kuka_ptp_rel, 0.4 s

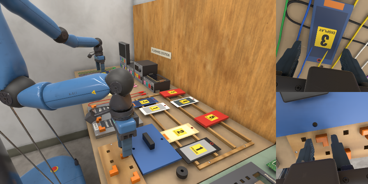R joints 40 0 104 0 -104 -33, 352 -446 34, 0 0 -100, -13 -99 0, 35. L joints 27 41 40 0 -82 -21, 592 479 24, 0 0 -100, 11 -99 0, 78. Torso joints 688. Base. Camera 196 -800 405, 46 78 -42, 85 -52 -2

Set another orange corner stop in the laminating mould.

R: PTP_REL {A1 0.10, A2 -0.19, A3 -1.09, A4 0.00, A5 1.27, A6 -0.10}
